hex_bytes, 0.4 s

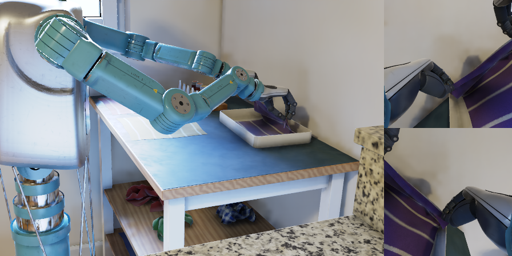R 298 424 1452, 44 89 15, 84 -46 28, 0, tips 16 42 122, 19 56 125, 4 55 125. L 225 412 1639, 45 88 15, -84 47 -28, 0, tips 16 -43 122, 19 -55 125, 4 -51 123. Base. Camera 508, 1 31 95, 100 -2 0

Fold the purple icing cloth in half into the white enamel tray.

7F072882C867805802FFF80080080080080080080080080080D92082C77C7FA7F6FFF800800800800800800800800800800800800
